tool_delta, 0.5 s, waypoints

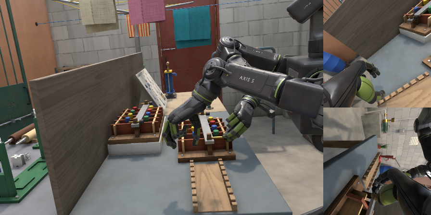R 206 347 901, -76 65 5, -7 -1 -100, 11, tips 15 33 125, 24 60 126, 6 59 125, -10 43 56, -22 42 50. L 39 283 710, 0 100 0, 100 0 -9, 44, tips 15 -17 125, 24 -77 126, 6 -76 125, -10 -40 66, -21 -40 59. Base. Camera 436, -2 24 97, 100 9 0

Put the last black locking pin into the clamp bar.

R498501503500500500489t502513496i498493498m500495498r500499500l500500500 L500500500500500500501t500500500m500500500r500500500l500500500 B500500500
